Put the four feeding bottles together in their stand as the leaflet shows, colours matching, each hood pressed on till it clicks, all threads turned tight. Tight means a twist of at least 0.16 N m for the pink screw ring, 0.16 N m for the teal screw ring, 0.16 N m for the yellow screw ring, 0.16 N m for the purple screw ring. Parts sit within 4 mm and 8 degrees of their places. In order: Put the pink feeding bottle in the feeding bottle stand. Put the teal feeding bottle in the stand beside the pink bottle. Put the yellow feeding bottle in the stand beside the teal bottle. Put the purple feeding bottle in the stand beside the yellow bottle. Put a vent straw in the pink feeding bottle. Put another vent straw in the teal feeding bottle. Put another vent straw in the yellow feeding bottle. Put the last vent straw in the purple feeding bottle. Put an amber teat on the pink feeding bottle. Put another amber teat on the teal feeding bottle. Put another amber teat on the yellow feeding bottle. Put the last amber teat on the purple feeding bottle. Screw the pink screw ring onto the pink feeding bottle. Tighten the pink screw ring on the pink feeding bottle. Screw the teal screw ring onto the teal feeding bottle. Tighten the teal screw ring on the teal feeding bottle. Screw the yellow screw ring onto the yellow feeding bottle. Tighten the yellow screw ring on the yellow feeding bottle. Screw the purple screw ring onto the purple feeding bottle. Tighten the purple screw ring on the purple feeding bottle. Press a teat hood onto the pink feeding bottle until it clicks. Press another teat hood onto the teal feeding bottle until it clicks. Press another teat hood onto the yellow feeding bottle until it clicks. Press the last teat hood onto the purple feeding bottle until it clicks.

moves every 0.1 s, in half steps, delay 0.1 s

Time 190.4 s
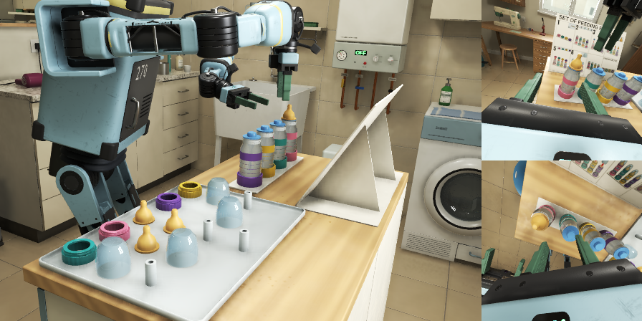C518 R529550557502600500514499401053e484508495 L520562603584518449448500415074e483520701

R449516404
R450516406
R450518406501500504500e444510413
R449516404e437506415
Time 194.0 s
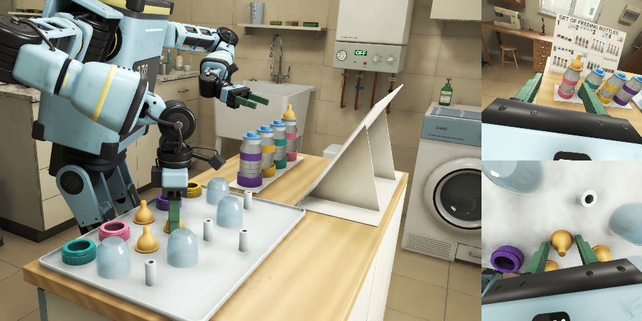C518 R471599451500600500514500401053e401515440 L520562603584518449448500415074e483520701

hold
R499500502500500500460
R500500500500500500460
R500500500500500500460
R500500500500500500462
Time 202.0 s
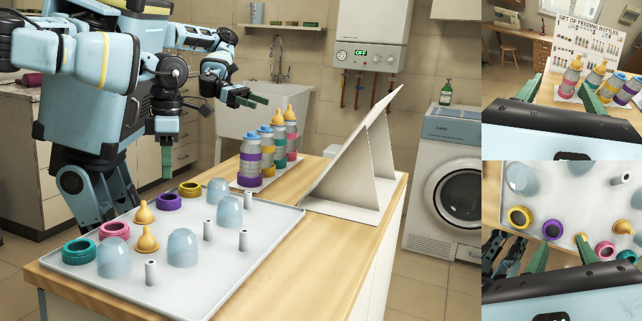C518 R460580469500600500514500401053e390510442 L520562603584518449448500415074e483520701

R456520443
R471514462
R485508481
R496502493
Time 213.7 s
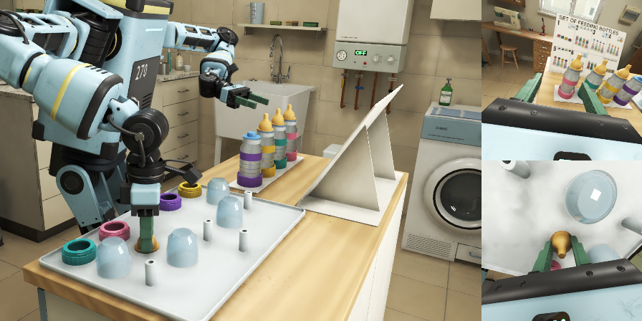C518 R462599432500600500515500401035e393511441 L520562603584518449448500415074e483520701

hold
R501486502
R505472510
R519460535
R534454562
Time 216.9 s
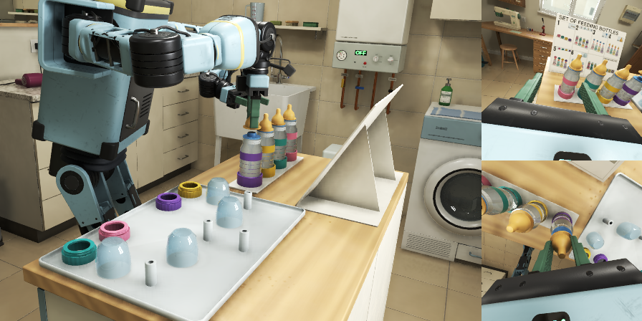C518 R510561520501600500515500401035e461518462 L520562603584518449448500415074e483520701

R498528499
R500524500501500498500
R500514500
hold
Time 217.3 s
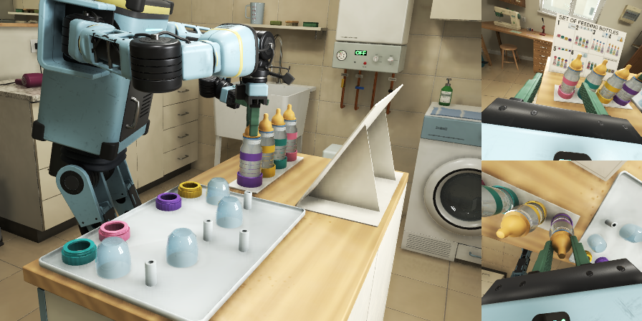C518 R510566520501600500515499401035e460520461 L520562603584518449448500415074e483520701

hold
R502502501 L505510491
R504504499 L509524478
R502508499 L516542459
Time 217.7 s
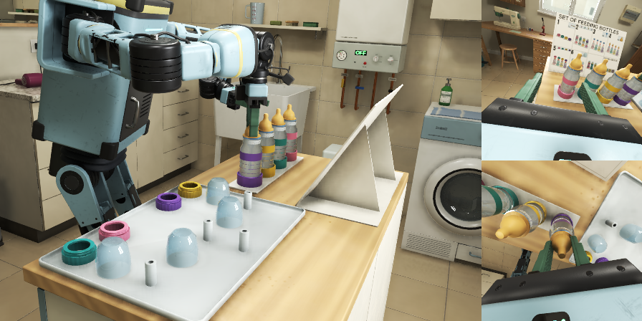C518 R510566520501600500515499401035e460520462 L521565601584518449448500415074e485522698

R502510499 L522554446
L523556444
R501510498500500500515 L521550450
L515536465e517522457
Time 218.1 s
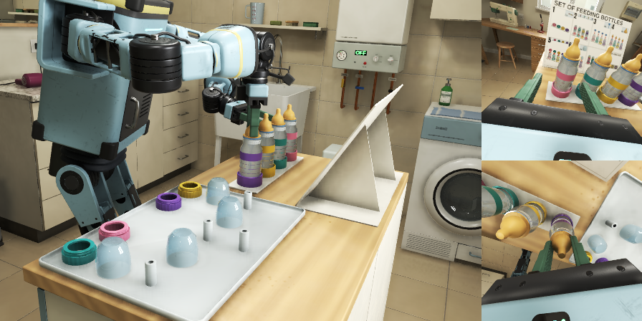C518 R510566520501600500515500401037e460520461 L525576589584518449448500415074e491531685

R502506501 L508522479
R500490500 L505508491
R499472498498498499500
R487458481498486499500 L500498500
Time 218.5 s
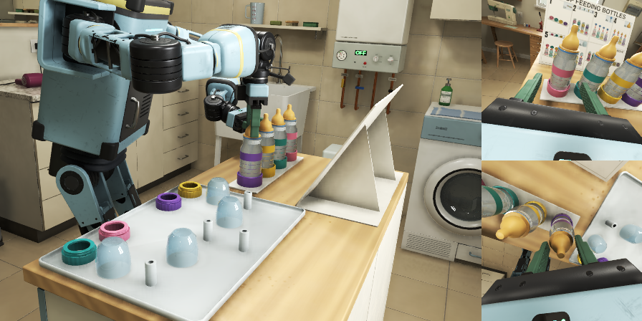C518 R510564520501600500516499401050e460519461 L527579587584518449448500415074e492532682

R469458464500472500524
R451476440500456500500
R438496426500444500500e419488443
R432510418501440502500
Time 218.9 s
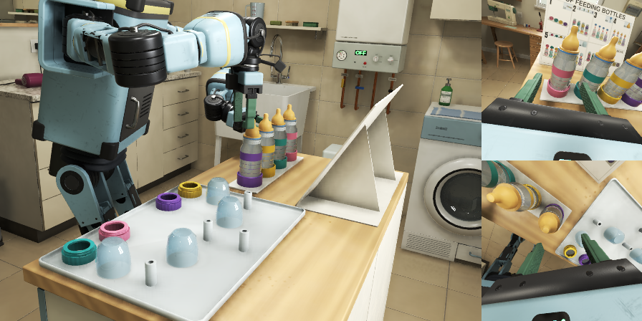C518 R500558508502600500545499411074e448516452 L527579587584518449448500415074e492532682

R431514417501438502500
R432514420499438502500
R432516420499438502500
R432516418499438502500
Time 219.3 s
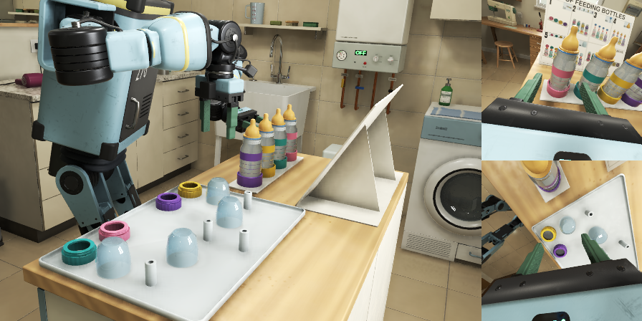C518 R485562490501600500580500440074e425516443 L527579587584518449448500415074e493533682

R432516418500438500500
R432516418500438500500
R432516418499438502500
R432516420499438502500
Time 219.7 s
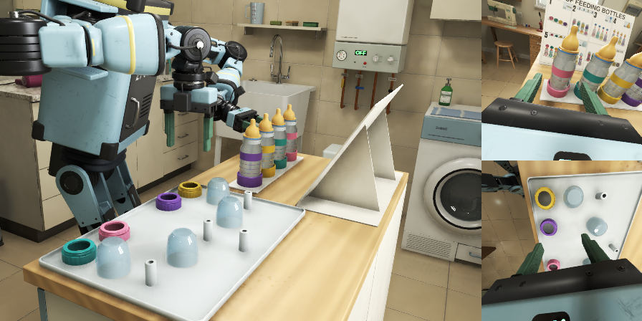C518 R471565473501600501598499482074e401512440 L527579587584518449448500415074e493533682

R432516420499438502500
R432516420500438500500e409482519
R432516420500438500500e414486523
R432522418500440500500e424486526
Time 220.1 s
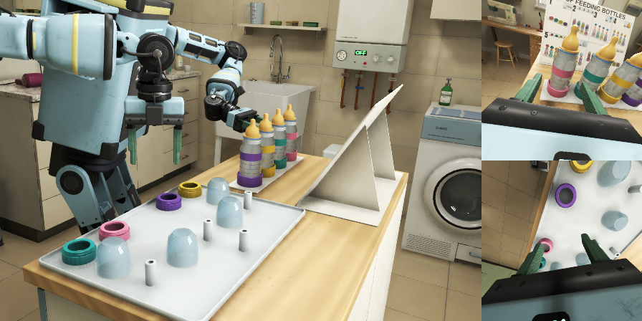C518 R454570453501600501594499533074e380508444 L527579587584518449448500415074e492532682

R435534423499442502500e439486524
R447546439498452501500e459490517
R461556455498464499500e478494510
R478550475500480500500e493498504
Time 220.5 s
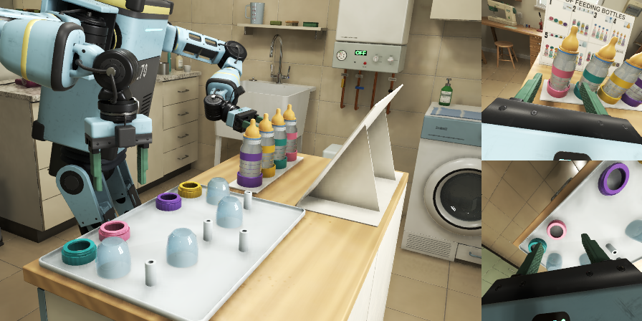C518 R444580441500600500579500561074e370505448 L527579587584518449448500415074e492532682

R493534490500492500500e504502499
R499516498
hold
R499500502
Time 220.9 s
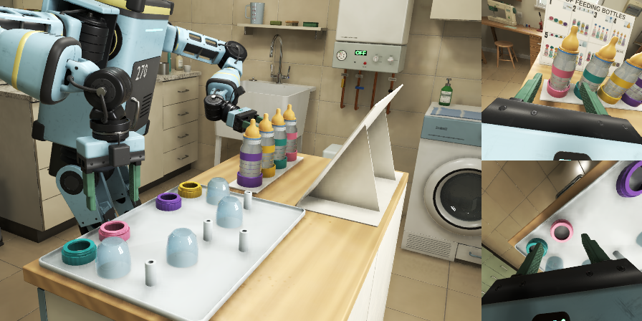C518 R444583440500600500578500563074e370506448 L527579587584518449448500415074e492532682

hold
hold
hold
R500518500
R500538500
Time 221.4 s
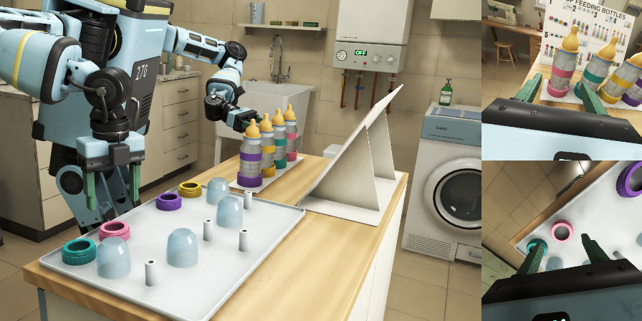C518 R444584441500600500578500562074e371506448 L527579587584518449448500415074e492532682

R500554500
R502562501
R502552501
R500536500
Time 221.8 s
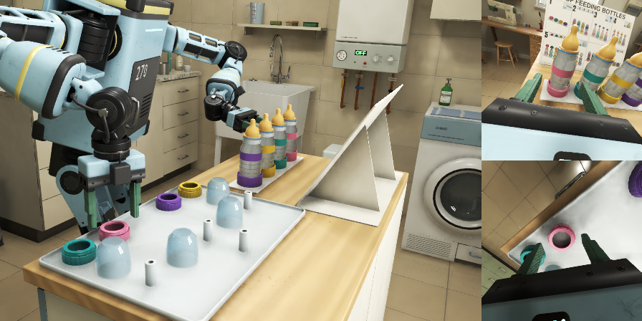C518 R444596441500600500578500562074e376507446 L527579587584518449448500415074e492532682

hold
R498504499
R500500500
R500500500500500500460
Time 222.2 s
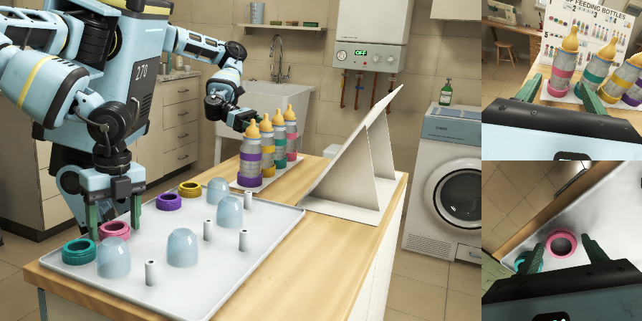C518 R444599441500600500578500562074e376507446 L527579587584518449448500415074e492532682

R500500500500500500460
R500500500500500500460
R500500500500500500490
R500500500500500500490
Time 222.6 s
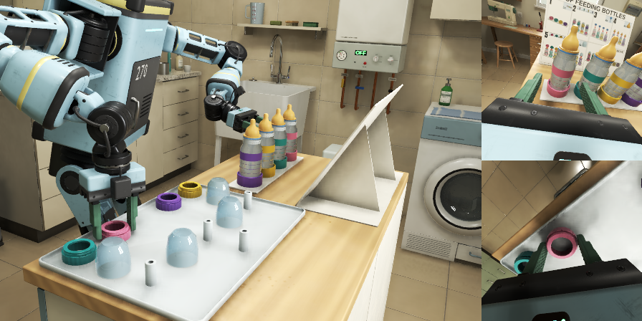C518 R444599441500600500578500562058e376507446 L527579587584518449448500415074e492532682

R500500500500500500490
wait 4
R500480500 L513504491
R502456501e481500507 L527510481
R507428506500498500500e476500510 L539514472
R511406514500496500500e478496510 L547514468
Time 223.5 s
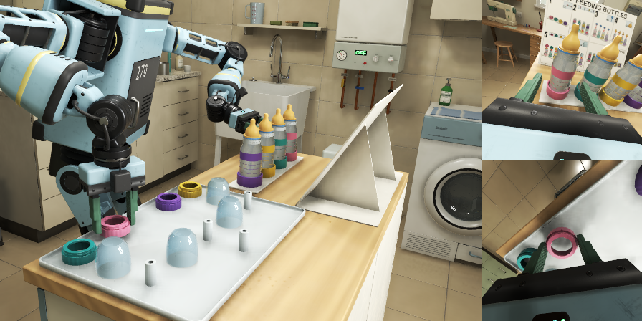C518 R444592441500600500578500562058e373506447 L530580584584518449448500415074e494533678

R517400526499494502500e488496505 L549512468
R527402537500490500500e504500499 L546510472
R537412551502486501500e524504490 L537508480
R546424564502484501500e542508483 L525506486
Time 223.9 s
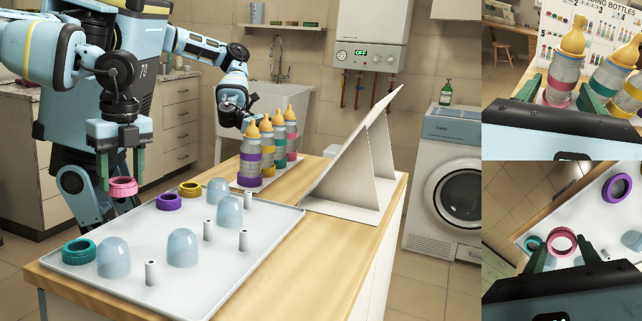C518 R448571447501600499574500567058e373506447 L541583577584518449448500415074e496534671

R555440575502480501500e563514477 L512500493
R559454584502478501500 L503500497500500500460
R562468587500476500500 L500500500500500500460
R563480589500476500500 L500500500500500500460
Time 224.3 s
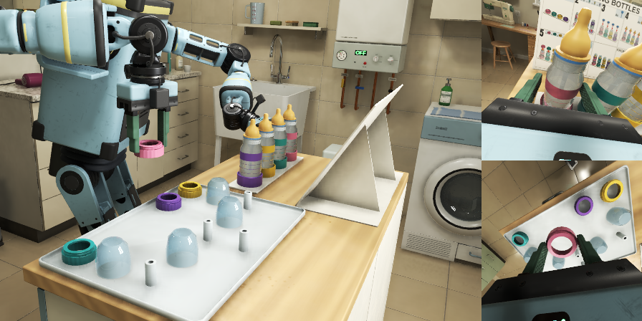C518 R460558464500600500563500578058e389509442 L543583576584517449448500415065e496534670

R563484591502476501500 L500500500500500500460
R563486591502476501500 L500500500500500500490
R563486591500476500500 L500500500500500500490
R563486591500476500500 L500500500500500500490
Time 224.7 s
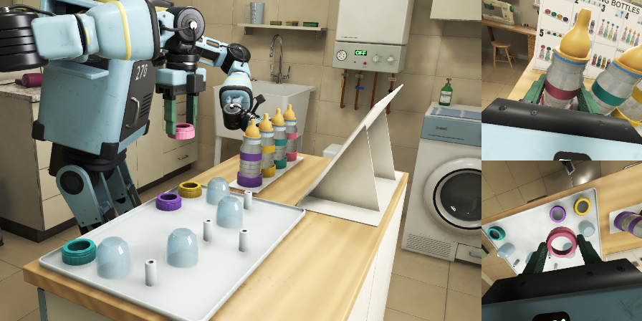C518 R474555483500600500547500588057e414513441 L543583576584517449448500415057e496534670

R563486591502476499500e621508527
R563488591502476499500e615502534
R563486591501474498500
R561486589500476500500
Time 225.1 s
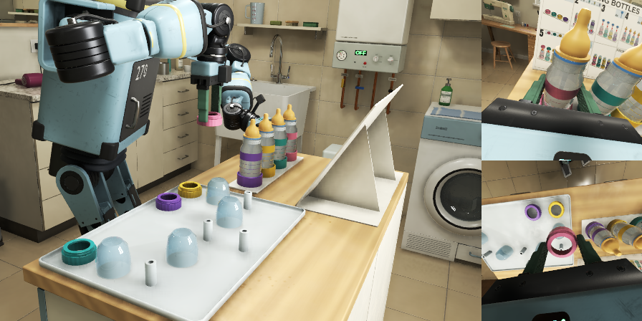C518 R487552503500600500531500595057e440515448 L543583576584517449448500415057e496534670

R563486591500476500500
R563488591500476500500e595492567
R561486591501474498500e584472568
R561486589501476498500e575470572
